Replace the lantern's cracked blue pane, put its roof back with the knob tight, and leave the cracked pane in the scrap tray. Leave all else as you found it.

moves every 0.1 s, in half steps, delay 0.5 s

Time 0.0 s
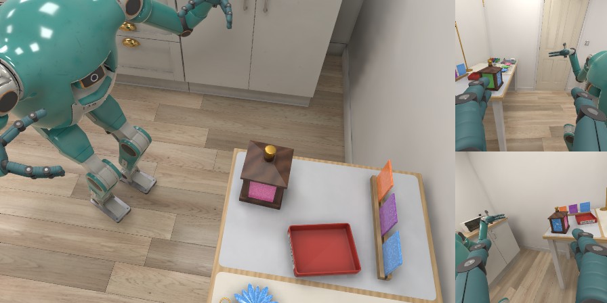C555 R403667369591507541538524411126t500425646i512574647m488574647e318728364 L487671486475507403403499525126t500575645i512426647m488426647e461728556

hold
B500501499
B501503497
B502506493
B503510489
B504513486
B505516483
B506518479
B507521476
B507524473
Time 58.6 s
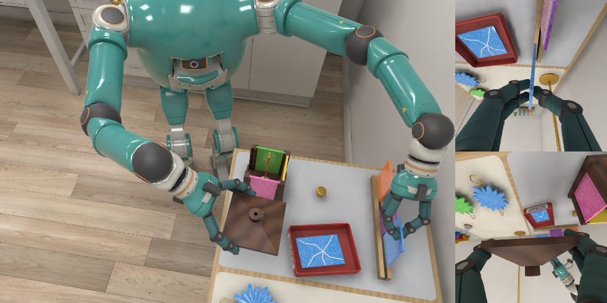C555 R509680328571568482525500597110t500435645i512560646m488563647e426676390 L592689327490584447598500482000t500509645i512493646m488493646e590647432

L422450554
L424448553501504502500
L421448552
L423450551501504502500
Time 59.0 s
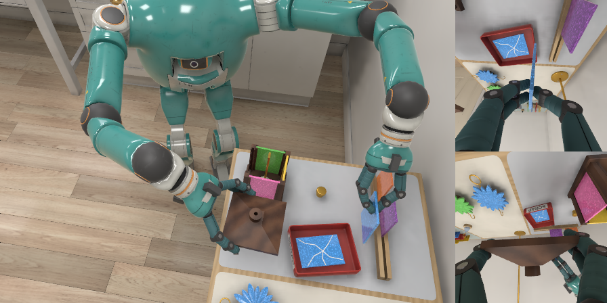C555 R509681328571568482525500597110t500435645i512560646m488563647e426676390 L576678338489584447598501480000t500509645i512493646m488493646e596639442

L422448554
L422448554501502502500e488468511
L421448552501504502500e484466509
L421458555e486480499
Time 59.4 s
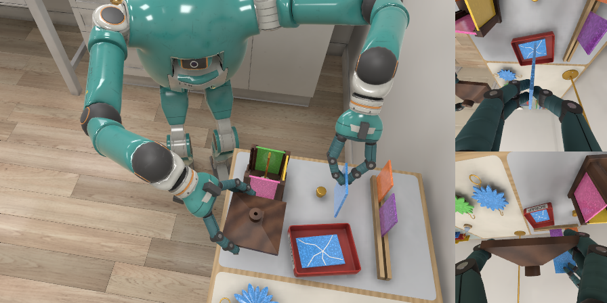C555 R509681328571568482525500597110t500435645i512560646m488563647e426676390 L560667350487584447598502478000t500509645i512493646m488493646e597634448

L417468557501504502500t500473483e487486493
L419496556
L423526551501504502500
L433556544
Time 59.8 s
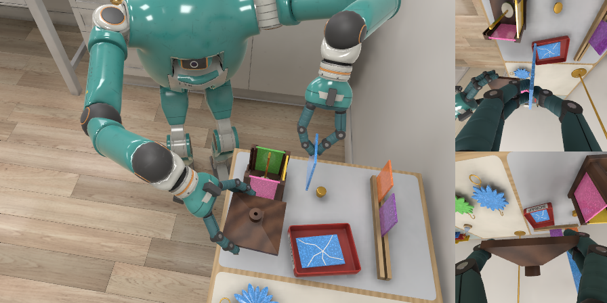C555 R509681328571568482525500597110t500435645i512560646m488563647e426676390 L543656361485584447597502476000t500509645i512493646m488493646e595627450

L445574537499504503500
L462572526
L481560515
L492540507
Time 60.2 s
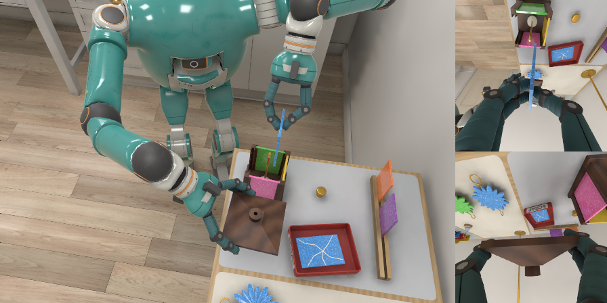C555 R508681328571568482525500597110t500435645i512560646m488563647e426676390 L526655374484584448597503474000t500509645i512493646m488493646e593625449

L498524501
Li500526485
L500502500
L500500500
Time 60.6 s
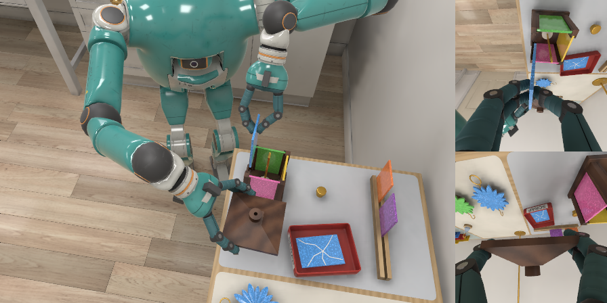C555 R509681328571568482525500597110t500435645i512560646m488563647e426676390 L518668379482583448596504473000t500509645i512493646m488493646e593627447

hold
hold
hold
L500502500502500499500
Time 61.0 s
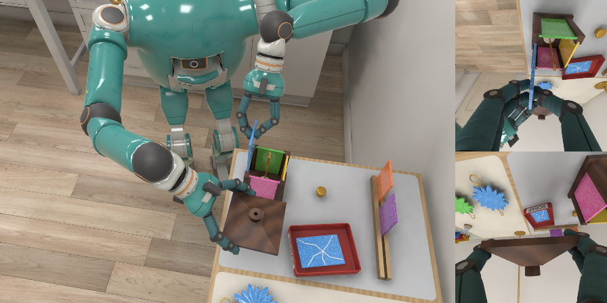C555 R509681328571568482525500597110t500435645i512560646m488563647e426676390 L517672380482584448596504473000t500509645i512493646m488493646e593628446

L500508500504500500500
L500512500505498502500
L501510502
L501510502
L500510500e502498504
L500510500
hold
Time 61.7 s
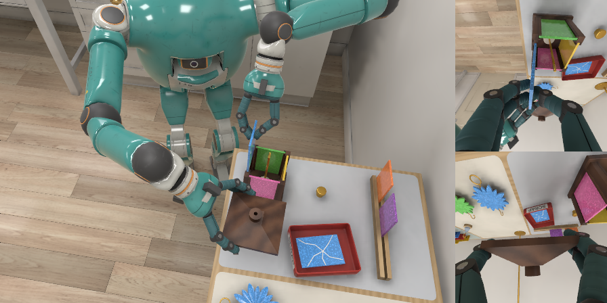C555 R509681328571568482525500597110t500435645i512560646m488563647e426676390 L517674380482585450596504473000t500509645i512493646m488493646e593629445

hold
hold
L500520500
L500544500
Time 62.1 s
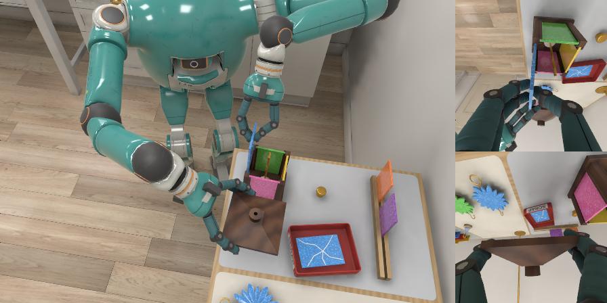C555 R509681328571568482525500597110t500435645i512560646m488563647e426676390 L517676380482585450596505474000t500509645i512493646m488493646e593629446

L502566499
L502580499t500474484i500526484
L500588500e506528485
L500582500e501524486
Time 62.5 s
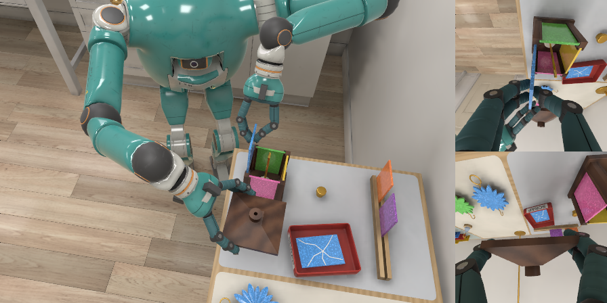C555 R509681328571568482525500597110t500435645i512560646m488563647e426676390 L517676380482585450596505474000t500509645i512493646m488493646e593629446

L500558500
L500532500
L500514500
L500504500500502500500
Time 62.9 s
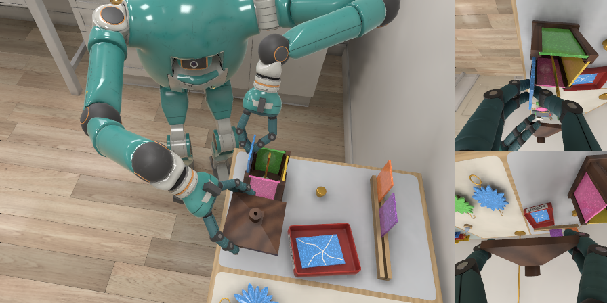C555 R509681328571568482525500597110t500435645i512560646m488563647e426676390 L517692380482585451596505474000t500509645i512494646m488493646e594635442

hold
hold
Lt500480489i500520489m500516492
Lt500493497i500507497m500506498
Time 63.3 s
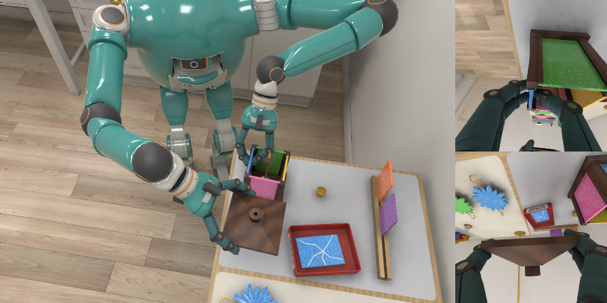C555 R509681328571568482525500597110t500435645i512560646m488563647e426676390 L517702380482585451596505474000t500509645i512494646m488493646e594638441

Lt500501500i500499500m500499500
L501500502t500502500i500498500m500498500
L505488509t500503500i500497500m500497500
L508468518t500504500i500496500m500496500
L519444531501496502500t500512500i500486500m500487500
L535434538505492502500t500516500i500482500m500483500
L565444531516480505500i500484499e527482558
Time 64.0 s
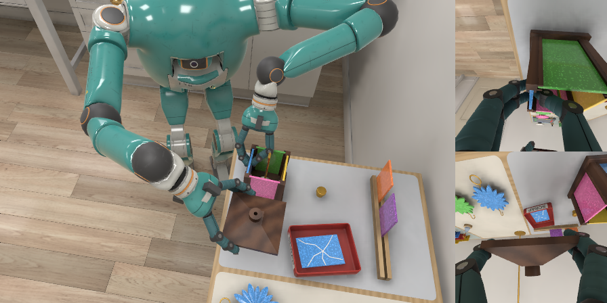C555 R509681328571568482525500597110t500435645i512560646m488563647e426676390 L517702380481585450596505473002t500511645i512492647m488492646e595638441

R501500502 L590462519527468508500i500491500
R505498518 L605482504533458507500m500496500
R510498538 L607498491535454506500
R515494565 L600518475534452504500
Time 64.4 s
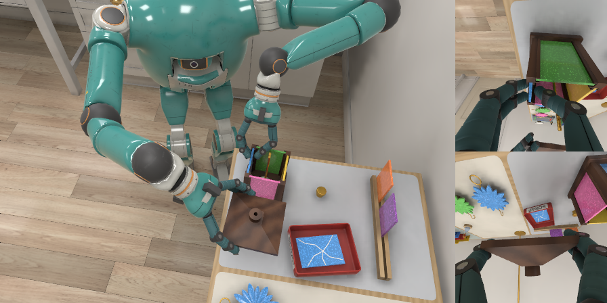C555 R509681328571568482525500597110t500435645i512560646m488563647e426676390 L519696384481585451596506474012t500516645i512486647m488487646e597636445

R522492586 L592538459535450501500
R527492599 L576556447533452498500e477508449
R526492602 L565566439528454496500e468510438
R526490605 L556572440525458495500e464516435
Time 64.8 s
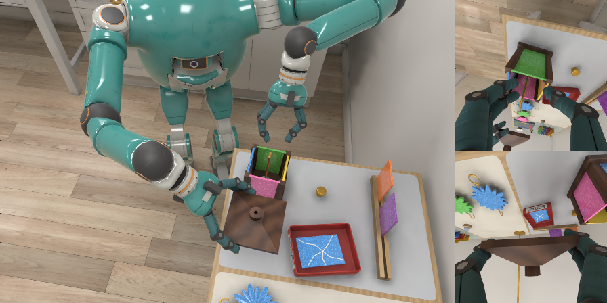C555 R509680331571568482525500597110t500435645i512560646m488563647e425678390 L540687388488593465599513501039t500529645i512472647m488473646e604636457

R527492604503498501500 L550574445521464497500
R526498597 L533568464512476498500
R522506586 L517560481505488497500
R514524554 L506540494
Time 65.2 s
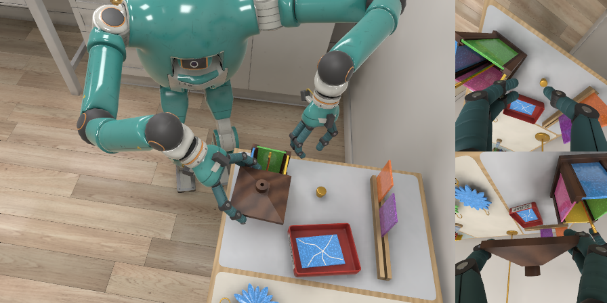C555 R514679350571568481525500597110t500435645i512560646m488563647e421684391 L558696379496599487592509539040t500529645i512472647m488472646e600638448

R505534522 L502520499
R500530504 L500508500500500500500
R500518500
hold
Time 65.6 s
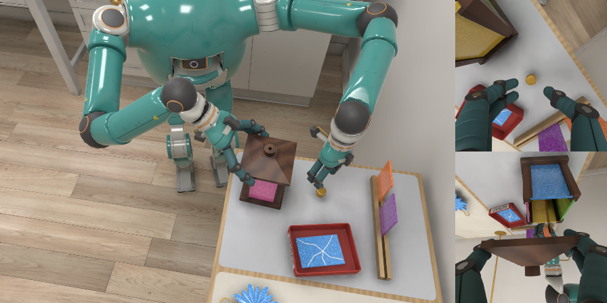C555 R520678371570569482525499597110t500435645i512560646m488563647e423687391 L567712369499600500581501559040t500529645i512472647m488472646e595644438

hold
hold
R500500500
hold
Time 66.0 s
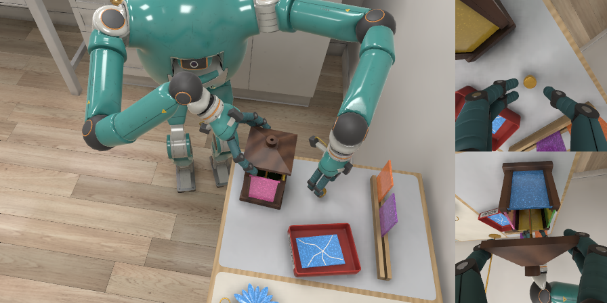C555 R521684376570569483524499597110t500435645i512560646m488563647e422690392 L568716369500600500580500560040t500529645i512472647m488472646e595645438

hold
R501500502 L499518498t500496500i500505500m500505500
R504502503500502500500 L499538498
R503504501 L499548498t500496500i500505500
R500504500 L500542500t500496500i500505500m500505500
R500506500 L500526500t500496500i500505500m500505500
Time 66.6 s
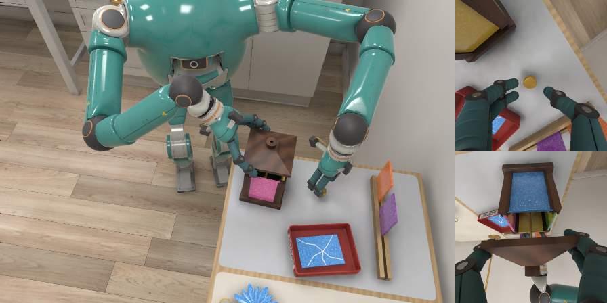C555 R521685376570569483524499597110t500435645i512560646m488563647e422691392 L568716369500600500580500560040t500529645i512472647m488472646e595645438

R500506500 Lt500496500i500505500m500505500
R500508500 Lt500496500i500505500m500505500
R500506500 Lt500496500i500505500m500505500
R498504501 Lt500501500i500505500m500500499
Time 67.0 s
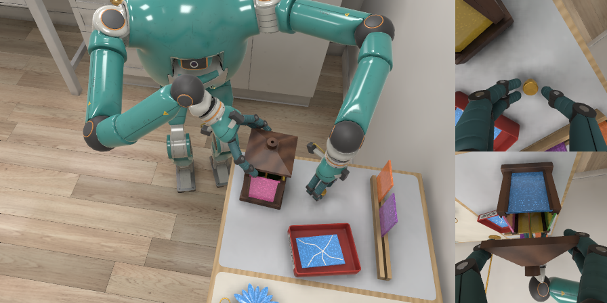C555 R521686376570569483525499597110t500435645i512560646m488563647e422691393 L567724369500600500580500560030t500524645i512477647m488477646e595648436

Lt500496499i500504499m500504499
R500500500 Lt500484494i500511496m500512496
Lt500474488i500518492m500519493
Lt500479491i500515493m500515494
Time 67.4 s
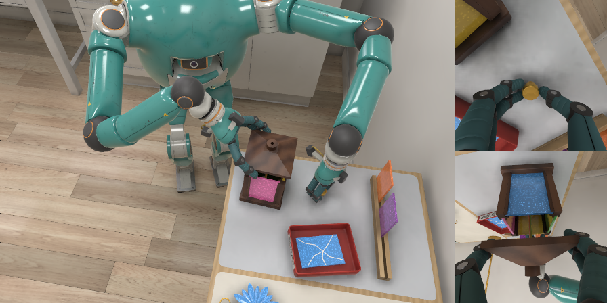C555 R521687376570569482525499597110t500435645i512560646m488563647e422692393 L567725369500600500580500560022t500521645i512482647m488482647e595649436

Lt500479491i500516493m500516494
Li500517493m500517494
Lt500479491m500517493
R500502500t500531502i500475503 L500496500t500478490i500518493m500518493
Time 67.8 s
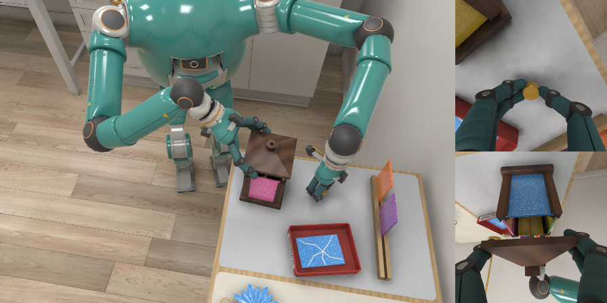C555 R521688376570569483525499597110t500435645i512560646m488563647e422693393 L567725369500600500580500560019t500519645i512484647m488483646e595649436

R500516500 L500480500
R498532501501500502500 L497460499t500477489i500519492m500519492
R498544501 L487434501
R500546500 L472414504500502500500t500476489
R500536500 L458404507500506500500t500473487i500522490m500522491
R498522501 L448404508500506500500t500473486m500522490e478456498
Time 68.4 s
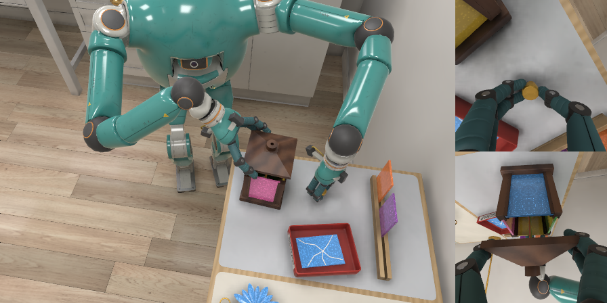C555 R522688376570569482525499597110t500435645i512560646m488563647e422693393 L567725369500600500580500560017t500518645i512484646m488484646e595648436

L439404509500506500500e472454495
L435408511500506500500e470460491
L431414511500508500500e466462489
L424422512500508500500e460462485
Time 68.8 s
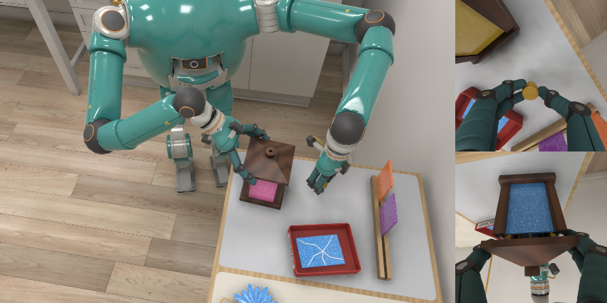C555 R521697376570570483525499597110t500434645i512559647m488563647e420699395 L564710369500600500581500559017t500518645i512484646m488484646e594642438

L413432511500506500500e454464482
L409450513502506499500e452472479
R499500498 L428480510e463484482
L451506506501502502500
